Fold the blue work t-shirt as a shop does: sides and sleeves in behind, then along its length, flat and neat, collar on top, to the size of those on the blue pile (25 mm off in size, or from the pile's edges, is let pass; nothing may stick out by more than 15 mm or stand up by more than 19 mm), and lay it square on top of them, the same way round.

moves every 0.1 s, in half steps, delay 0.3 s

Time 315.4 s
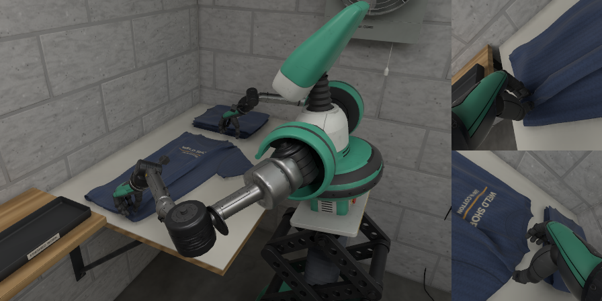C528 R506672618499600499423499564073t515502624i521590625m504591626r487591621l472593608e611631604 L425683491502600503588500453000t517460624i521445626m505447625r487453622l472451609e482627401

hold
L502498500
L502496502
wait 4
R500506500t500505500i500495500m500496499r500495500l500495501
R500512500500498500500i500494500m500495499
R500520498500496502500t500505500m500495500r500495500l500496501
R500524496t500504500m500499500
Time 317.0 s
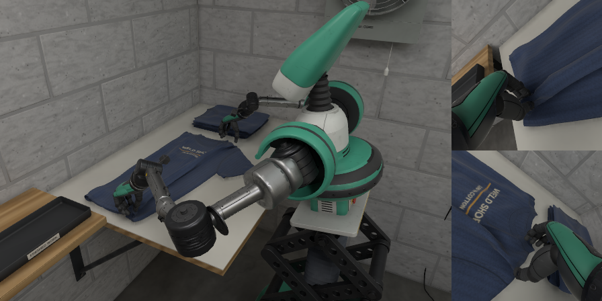C528 R506677618498600499422499562059t515511624i521584625m504586625r488586621l472587609e612632603 L425682491502600503588500453000t517460624i521445626m505447625r487453622l472451609e482627401

R500516498
Rt500499500
hold
hold
hold
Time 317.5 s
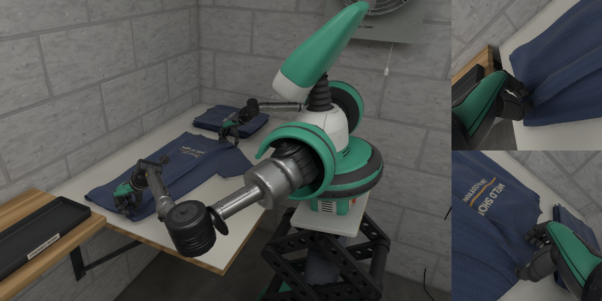C528 R506683618497600500420497560060t515510624i521584625m504585625r488586621l472587609e613634603 L425682491502600503588500453000t517460624i521445626m505447625r487453622l472451609e482627401

R500504500
R500508500
R500510500
R500508500
hold
hold
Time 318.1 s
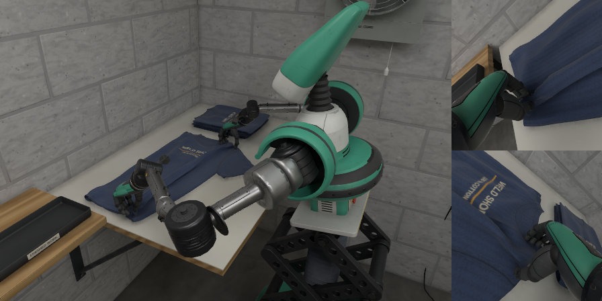C528 R506685618497600500420497560060t515509624i521584625m504585625r488586621l472587609e613634602 L425682491502600503588500453000t517460624i521445626m505447625r487453622l472451609e482627401

hold
Rt500506500i500494500m500494500r500494500l500495500 L500500500
R500504500t500511500i500488500m500489500r500489500l500489500
Rt500512500i500488500m500488500r500488500l500489500
Rt500511500i500488500m500488500r500488500l500490500
Rt500510500m500490500r500489500l500490500
Rt500510500m500495500r500495500l500496500
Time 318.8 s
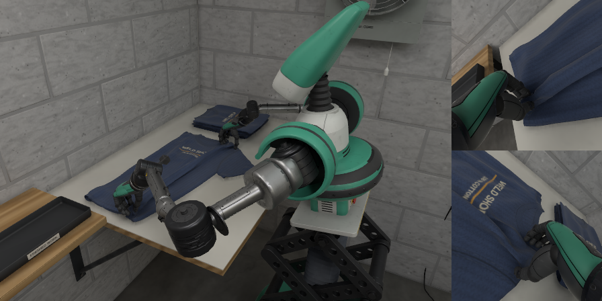C528 R506685618497600500420498560052t515512624i521579625m504580625r488580621l472582610e612635602 L425682491502600503588500453000t517460624i521445626m505447625r487453622l472451609e482627401

Rt500503500i500499500m501500500r500495500l500495500
Rt502515496i499490498m500495499r500494500l500493500
Rt503530490i499482495m500490497r500493500l500492500
Rt504537485i499479493m500488496
Rt503524490m500491498r500496500l501496500
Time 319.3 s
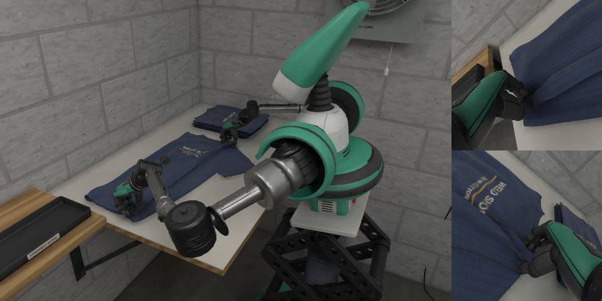C528 R506685618497600500420498560029t514524625i521567625m504567625r488567621l472570610e612635602 L425682491501600503588500453000t517460624i521445626m505447625r487453622l472451609e482627401

R498498502t502513495i500490497m500496500r500496500l500496500
Rt501506498i500493499m500498501r500496500l500496500
Rt501503500i500494500r500496500l500496500
R498500500t500501501i500496500r500496500l500496500
R498502500t500500501m500499501r500496500
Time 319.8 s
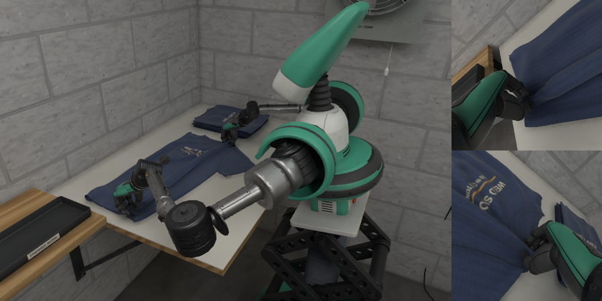C528 R506686618497600500420497560002t516540621i521557623m504557623r487558622l472560610e612635602 L425682491501600503588500453000t517460624i521445626m505447625r487453622l472451609e482627401

R498502500t500500501m500499501r500497500l500497500
R498502500t500499500i500498500r500497500
R498502502l500498500
Rt500499500
R498502500i500499500r500499500
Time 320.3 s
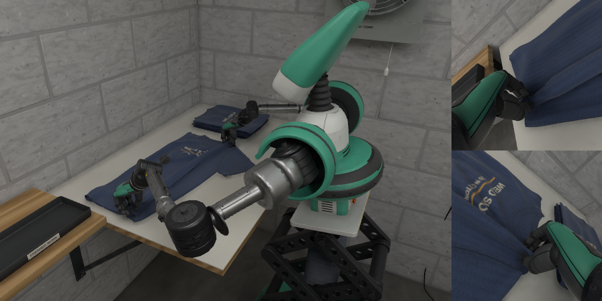C528 R505685618497600500420497560005t515536623i521555625m504556625r487553622l472555610e612635602 L425682491501600503588500453000t517460624i521445626m505447625r487453622l472451609e482627401

R498502500 L500500500
hold
Rt500500501l501499500
hold
hold
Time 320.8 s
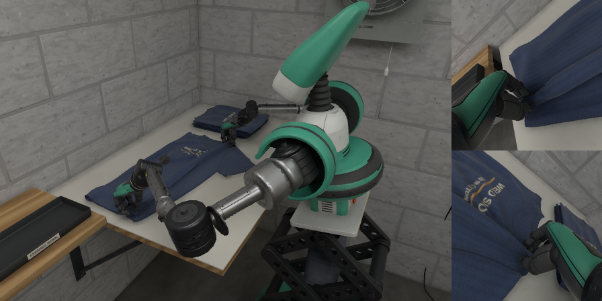C528 R505685618497600500420497560006t515534624i521554625m504555625r487550622l472552610e612635602 L425682491501600503588500453000t517460624i521445626m505447625r487453622l472451609e482627401

Rm500499501r500499500
Rt500501500l500499500
Rt501510497i499494498m500496499r500498500
R498504500t502524491i499487495m500493497l500498500
R498504502t505536482i498480491m501490495
Rt506539479i498478490m501490495
R496502502t506539478m501490495r500499499
Rt505540478r500498499l500499500
Ri497478489m501489495
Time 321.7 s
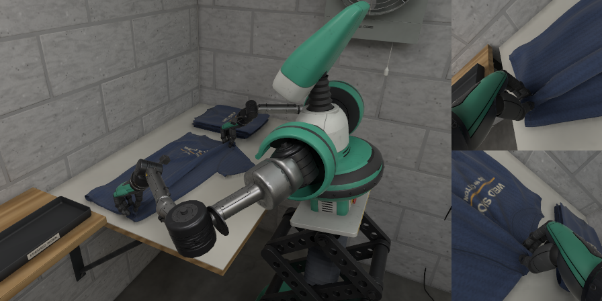C528 R505685618497600500420498560002t515536624i522553625m504552624r487549622l473550610e611636602 L425682491501600503588500453000t517460624i521445626m505447625r487453622l472451609e482627401

Rt505541478i497477489
Rm500489495
hold
Ri498476488m499489494
Rt506542477m501488494
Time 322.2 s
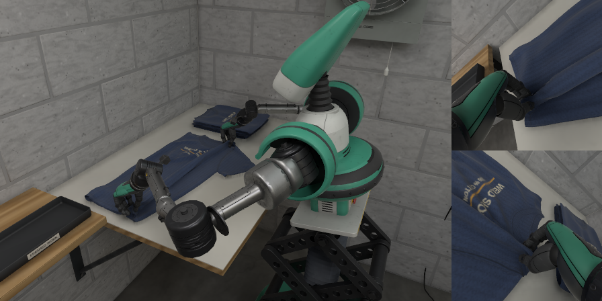C528 R504685618497600500420497560001t515535624i521552626m506551625r487548622l473549610e611636602 L425682491501600503588500453000t517460624i521445626m505447625r487453622l472451609e482627401

hold
Ri498476488
Rt506543477 L498498500
R494494504500498500500 L494494502
R487486509 L490488505500500502500
R479476513500496502500i498475488m502488494 L484480507
R473466514502496502500 L480476507502500502500
R469458516t506544476 L480474507502500502500
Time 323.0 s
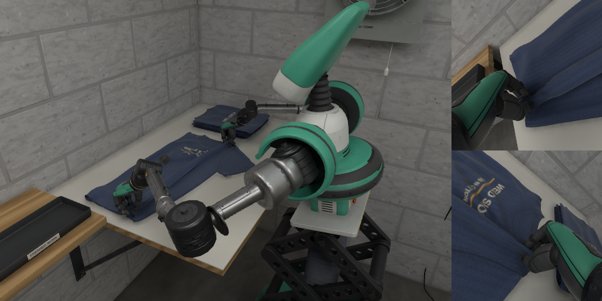C528 R504685619497600500420498560001t515535625i521552626m503550625r487548622l473549610e611636602 L425682491501600503588500453000t517460624i521445626m505447625r487453622l472451609e482627401

R465454516502496504500t506546475 L480476507
R463452516t506544476 L478476507500500502500
R461448518502496506500i498480489 L478478507
R463450516 L482482503502500502500
R469454512t507549474i498481489m500492496 L488488501
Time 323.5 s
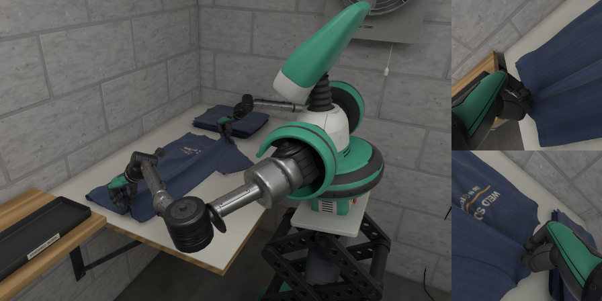C528 R500679622498600500418499557000t515534625i520546624m505545623r487547621l473549610e604638603 L420675493500600504588502453000t517460624i521445626m505447625r487453622l472451609e480626404

R476460507502498506500 L492494498
hold
Rt508551473m500493496
hold
hold
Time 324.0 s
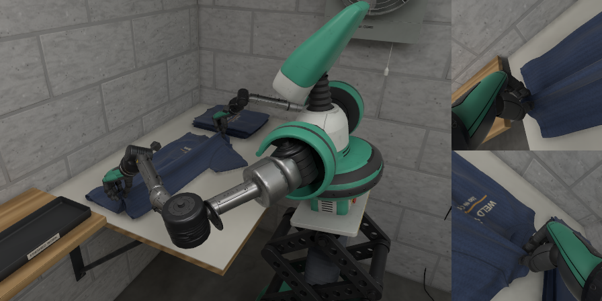C528 R495675624498600499417499556000t513531626i520542623m505542623r487547621l473549610e600639603 L417671495498600505588504453000t517460624i521445626m505447625r487453622l472451609e479625405

hold
L498502496
L496504494
hold
hold
hold
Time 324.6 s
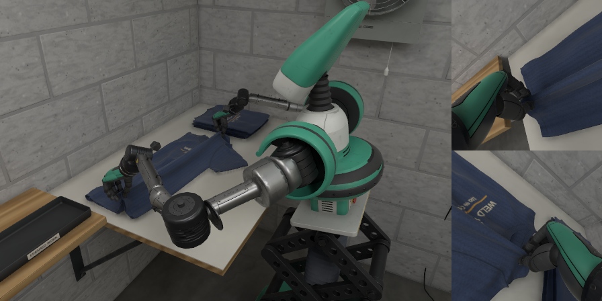C528 R495675624498600500417499556000t513531626i520542622m505542623r487547621l473549610e601639603 L417671495498600505588504453000t517460624i521445626m505447625r487453622l472451609e479625405

hold
R490472503 L502506496
R494478498 L506512494
R502486496502502504500 L512518493
R508494494 L516522493500500498500
R509500491502502504500 L516524493
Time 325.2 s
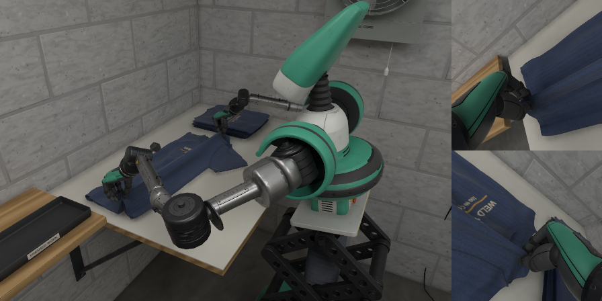C528 R496675624498600500417498556000t514531626i520542623m505542623r487547621l473549610e601639603 L417672494498600505588504453000t517460624i521445626m505447625r487453622l472451609e480626405

R513508491500502502500 L514522493
R517512491500504500500 L516522493
R519516491 L516520493498500498500
R517516491t507548474 L514516495
R514512495 L510512497
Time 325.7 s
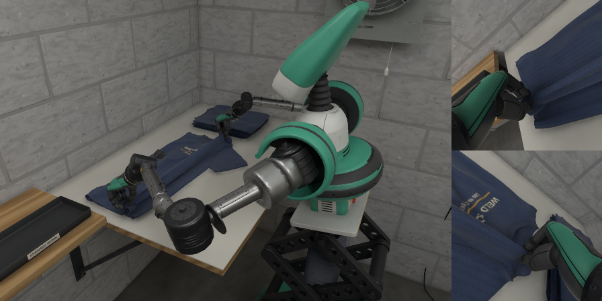C528 R499678622496600501418497557000t514534626i520544623m504544623r487547621l473549610e605637603 L420678492499600505588503453000t517460624i521445626m505447625r487453622l472451609e481627402

R508506498 L506506498
hold
L500498500
hold
hold
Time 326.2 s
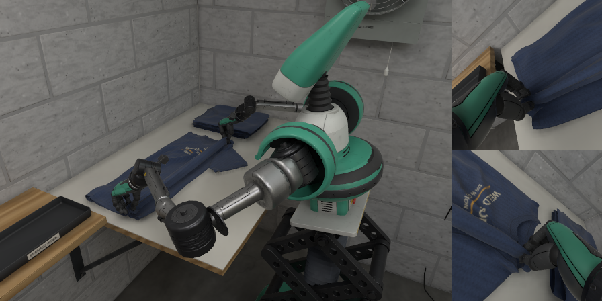C528 R502681620496600501419496558000t514534626i521544623m504545624r487547621l473549610e609636602 L423681491500600504588502453000t517460624i521445626m505447625r487453622l472451609e482628401

hold
L500496502
L502494504
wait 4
R504494500
R508488500
R512484499
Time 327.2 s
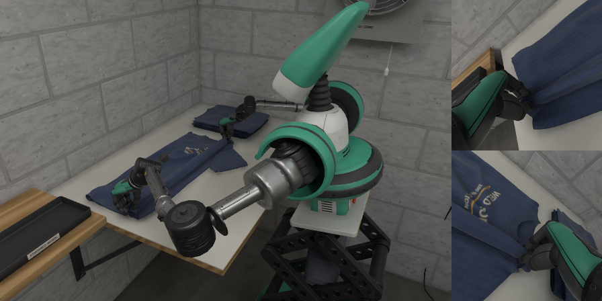C528 R502681620497600501419497558000t514535626i521544623m504545624r487547621l473549610e609636602 L423681492500600504588502453000t517460624i521445626m505447625r487453622l472451609e482628401

R512484499
R510484497
R510484499
hold
R502496500
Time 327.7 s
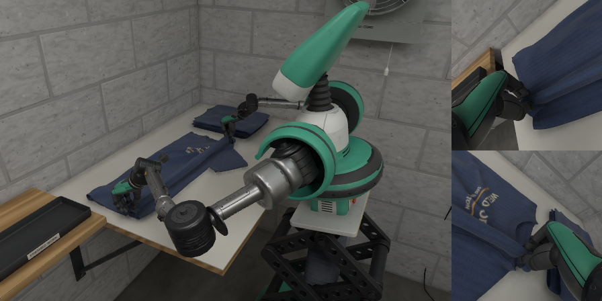C528 R504678620496600501419496558000t514535626i521544623m504545624r487547621l473549610e611633603 L423681492500600504588502453000t517460624i521445626m505447625r487453622l472451609e482628401

hold
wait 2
R502494500
R502488500
R500484500
R500486502500502500500
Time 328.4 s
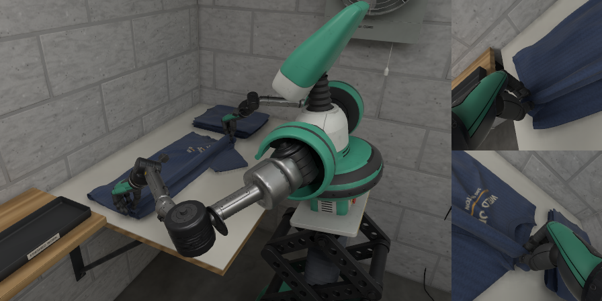C528 R505676620496600501419497558000t514535626i521544623m504545624r487547621l473549610e613632603 L423681492500600504588502453000t517460624i521445626m505447625r487453622l472451609e482628401

hold
R500494500
hold
hold
hold
R500492500
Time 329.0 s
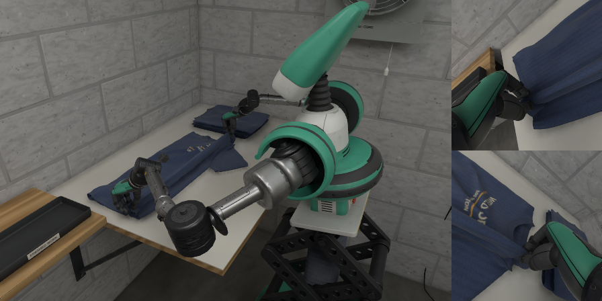C528 R505674620496600501419497559000t514535626i521544623m504545624r487547621l473549610e613631604 L423681492500600504588502453000t517460624i521445626m505447625r487453622l472451609e482628401

R500488500
R502486500
R502484500
hold
hold
hold
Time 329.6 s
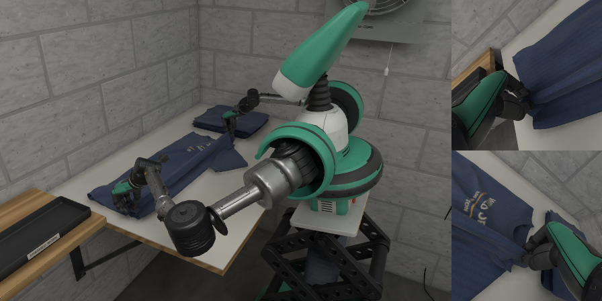C528 R505672620497600501419497559000t514535626i521544624m504545624r487547621l473549610e612631604 L423681492500600504588502453000t517460624i521445626m505447625r487453622l472451609e482628401

hold
R500486498
R500484498
R500482498
R502480498
R502480498
hold
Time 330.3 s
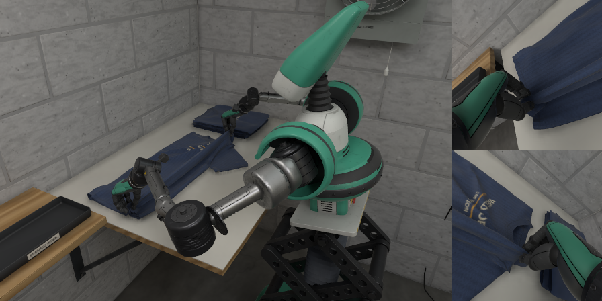C528 R505672620496600501419497559000t514535626i521545624m504545624r487547621l473549610e612630604 L423681492500600504588502453000t517460624i521445626m505447625r487453622l472451609e482628401

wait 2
R500482498
R500478498
R502476498
R502474498
hold
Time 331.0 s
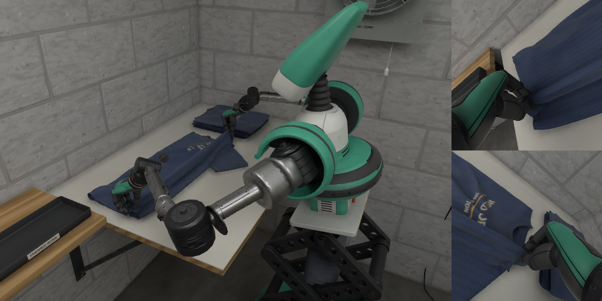C528 R505671620496600501419497559000t514535626i521545624m504545625r487547621l473549610e612630604 L423681492500600504588502453000t517460624i521445626m505447625r487453622l472451609e482628401

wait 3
R502474496
R502470496
R502468498
R502468498
hold
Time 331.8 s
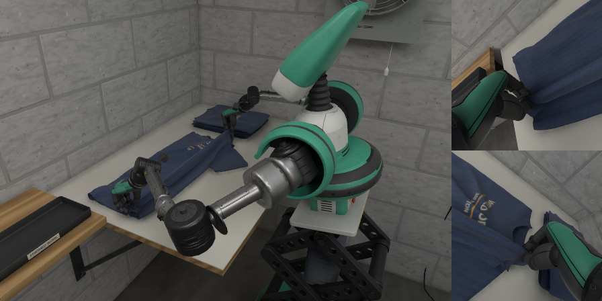C528 R505670620496600500419497559000t514536625i521546624m504546625r487547621l473549610e613630604 L423681492500600504588502453000t517460624i521445626m505447625r487453622l472451609e482628401

R500470496
hold
hold
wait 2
R502468498
R502466498
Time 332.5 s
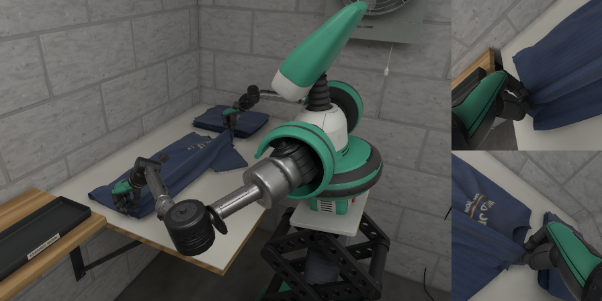C528 R505669620497600500419497559000t514536625i521546624m504547626r487547621l473549610e613629604 L423681492500600504588502453000t517460624i521445626m505447625r487453622l472451609e482628401

R500464498
R500462496
hold
R500466498502500502500
Ri497478488
hold
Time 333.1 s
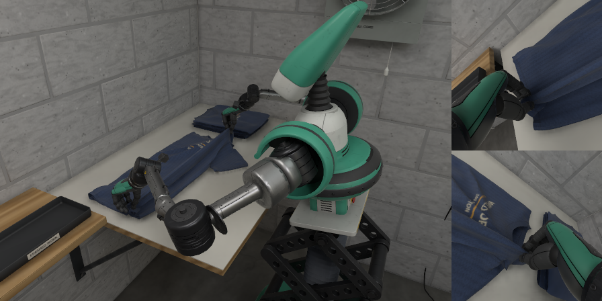C528 R506668620497600500419497559000t514536625i521547624m504547626r487547621l473549610e613629604 L423681493500600504588502453000t517460624i521445626m505447625r487453622l472451609e482628401

hold
R502466498
R502444498
R500442498t507546474
R500452498
hold
R502466498m502485490
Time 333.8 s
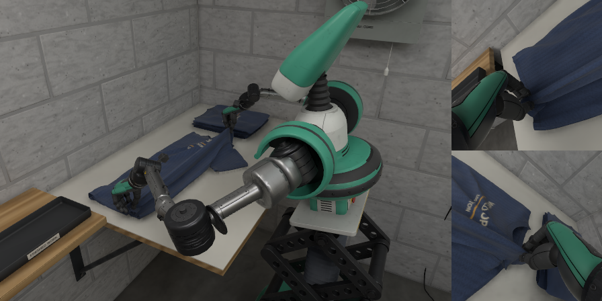C528 R506666620497600500419497559000t515537625i521548625m504549627r487547621l473549610e613628604 L423681493500600504588502453000t517460624i521445626m505447625r487453622l472451609e482628401

hold
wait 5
R502476498
R502484498
R504496498e504498500
R506508496e506496500
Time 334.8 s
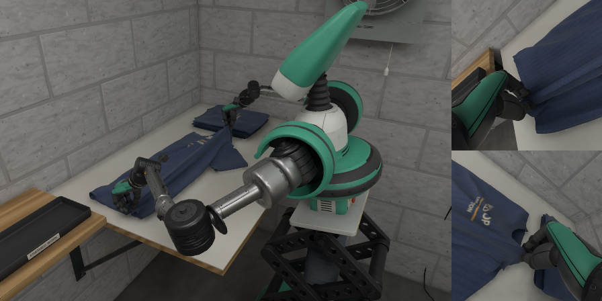C528 R505664620496600500419497558000t515537625i521548625m503550628r487547621l473549610e612628605 L423681493500600504588502453000t517460624i521445626m505447625r487453622l472451609e482628401

R508516496e508498500
R510524495e508498500
R510528493e510496499
R512528493e510496497
R517526491e514492497
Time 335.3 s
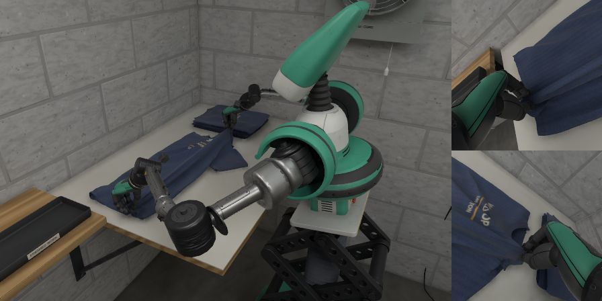C528 R506668620495600501419495559000t515538625i521548625m503550627r487547621l473549610e613628604 L424681492500600504588502453000t517460624i521445626m505447625r487453622l472451609e482628401

R521526489e518484499
R525522486e520470501
R527518486e520460501
R525512488e516466499
R519508491e510474499
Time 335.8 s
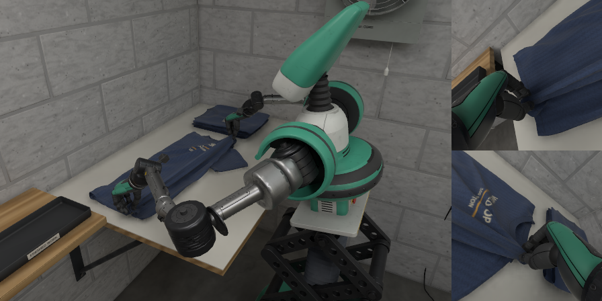C528 R510675617496600501419496559000t515538625i521549625m503550627r487547621l473549610e617626604 L424681492500600504588502453000t517460624i521445626m505447625r487453622l472451609e482628401

Re504486500
R504500500498500500500e500492500
Re498496502
R502500500e498498500
Re496500502
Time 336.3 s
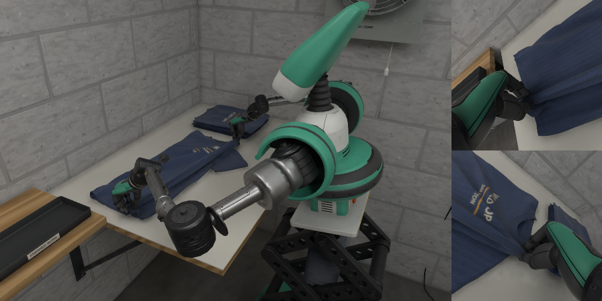C528 R514677615496600501419496559000t515538625i521549625m503550627r487547621l473549610e621619604 L424681492500600504588502453000t517460624i521445626m505447625r487453622l472451609e482628401

Re496500502
Re498500500
Re498498500
R502480500 L500498500
R510478497
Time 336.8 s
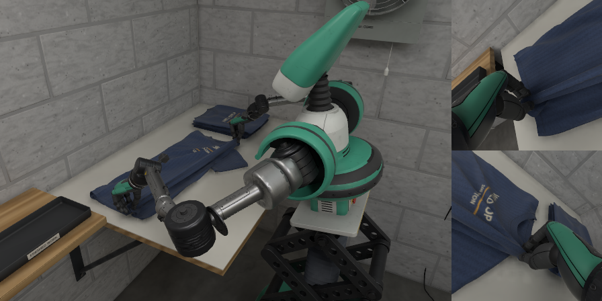C528 R514677615496600501419496559000t515538625i521549625m503550627r487547621l473549610e621618604 L424681492500600504588502453000t517460624i521445626m505447625r487453622l472451609e482628401

R517492491
R521502489
R521502489
R516502495
R508500498
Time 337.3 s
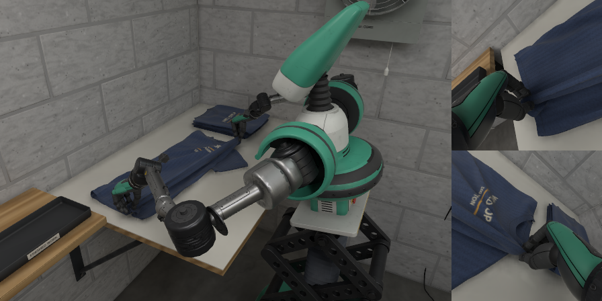C528 R516675614496600501419496559000t515538625i521549625m503550627r487547621l473549610e622612604 L424681492500600504588502453000t517460624i521445626m505447625r487453622l472451609e482628401

hold
hold
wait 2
R508498498
R516498493
R519498491e500452494
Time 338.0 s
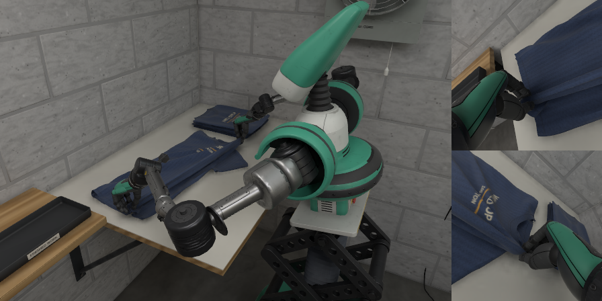C528 R518675613495600501419496558000t515538625i521549625m503550627r487547621l473549610e622604604 L424681492500600504588502453000t517460624i521445626m505447625r487453622l472451609e482628401

R519498491e498454492
hold
R508498498
hold
hold
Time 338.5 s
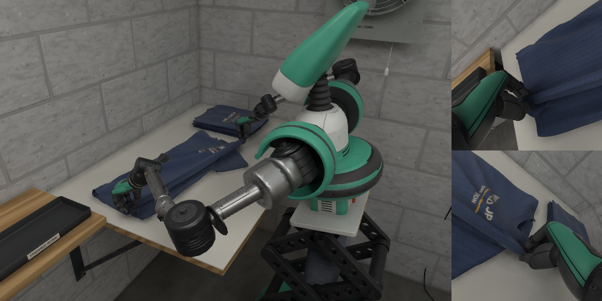C528 R521676611495600501419495558000t515538625i521549625m503551627r487547621l473549610e622596603 L423681492500600504588502453000t517460624i521445626m505447625r487453622l472451609e482628401

hold
R512496493500502498500
R519496491
R523496489m503483491
R523496489 L502498496
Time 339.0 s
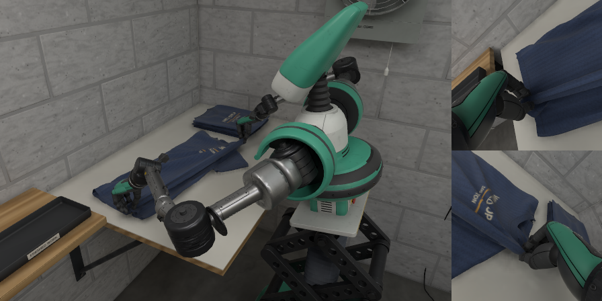C528 R521676611495600501419495558000t515538625i521549625m503552627r487547621l473549610e622595602 L423681492500600504588502453000t517460624i521445626m505447625r487453622l472451609e482628401

R519496491
hold
hold
hold
R517494491
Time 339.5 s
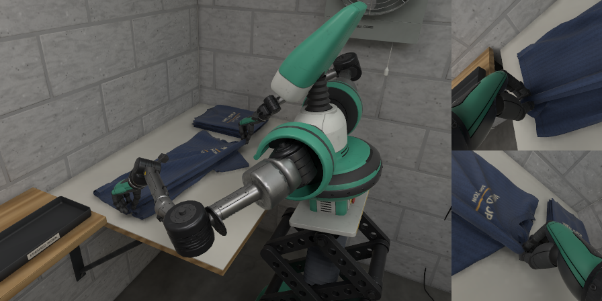C528 R523676610495600502419495558000t515539625i522550626m502553628r487547621l473549610e623591601 L423681492500600504588502453000t517460624i521445626m505447625r487453622l472451609e482628401

R525494486
R527494484
R527494484
R523494487t505542475i496473486
hold
hold
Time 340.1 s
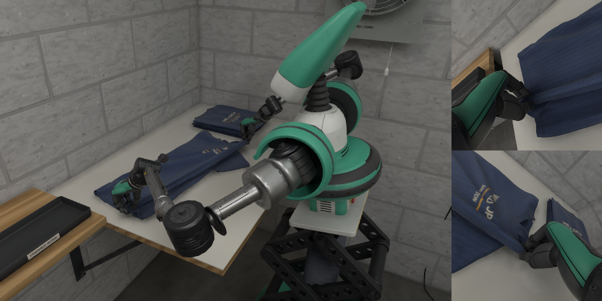C528 R525676609495600502419495558000t516540625i522552626m502555628r487547621l473549610e624588600 L423681493500600504588502453000t517460624i521445626m505447625r487453622l472451609e482628401

R516494493
hold
hold
hold
R519496489 L513496489
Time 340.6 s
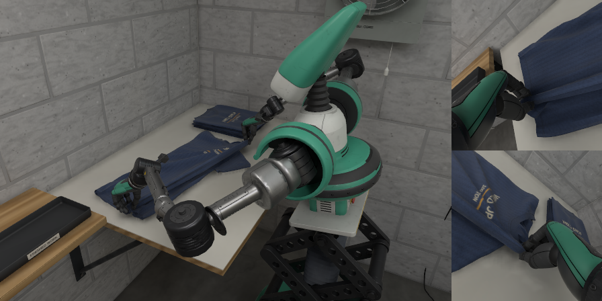C528 R526676608495600502419495558000t516540625i522552626m502555629r487547621l473549610e624587599 L423681493500600504588502453000t517460624i521445626m505447625r487453622l472451609e482628401

R525498486e502474492 L525496482
R529496484e499468488 L531494478
R529496482 L531494478
R529498484 L531498478
R527498486 L527496482
L519496487
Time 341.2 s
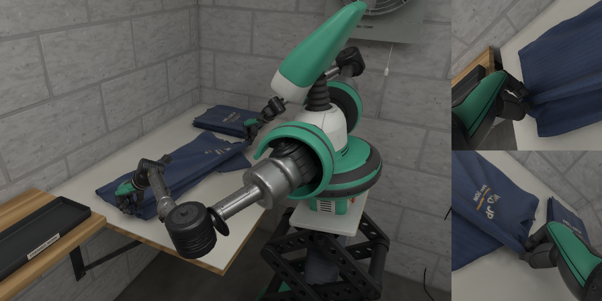C528 R528676608495600502419495558000t516540625i522552626m502555629r487547621l473549610e624584598 L427681491500600504588502453000t517460624i521445626m505447625r487453622l472451609e484627398

R517496489
R515494491
hold
hold
R521496489 L511496489
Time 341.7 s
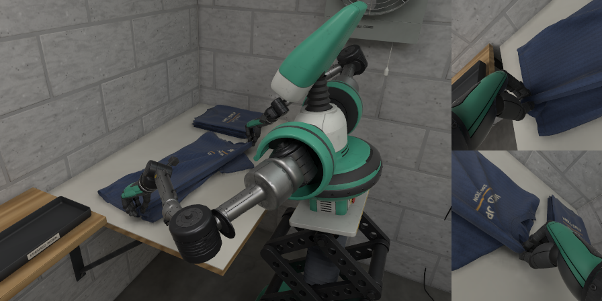C528 R531677606495600502419495558000t516540625i522552626m502555629r487547621l473549610e625583597 L432681488500600504588502453000t517460624i521445626m505447625r487453622l472451609e486626395

R527496486 L521496485
R529494484498502498500 L525496482
R527494482 L523494485
R527496484 L523494485
R527496486 L523496485
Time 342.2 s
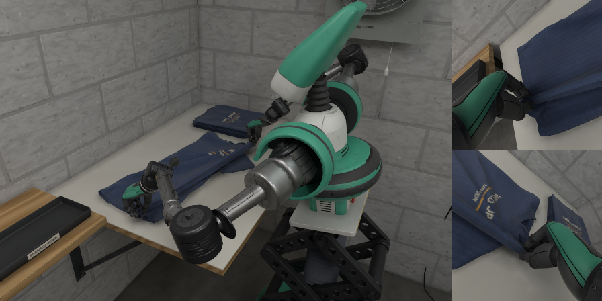C528 R532677606495600502419495558000t516540625i522552626m502555629r487547621l473549610e626582596 L434681487500600504588502453000t517460624i521445626m505447625r487453622l472451609e487625393

R523494487
hold
hold
hold
hold
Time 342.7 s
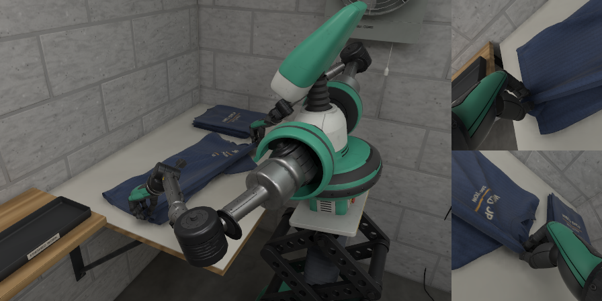C528 R535677604494600502419495558000t516540625i522552626m502555629r487547621l473549610e627580595 L438681484500600504588502453000t517460624i521445626m505447625r487453622l472451609e489623390

hold
R514496493
R510496493 B499500499
R508496494 L500496496 B498501499
R508496496 L500496496500498500500 B497501499
R506494496 L498496496 B496501498
R504494496 L496498498 B496501498
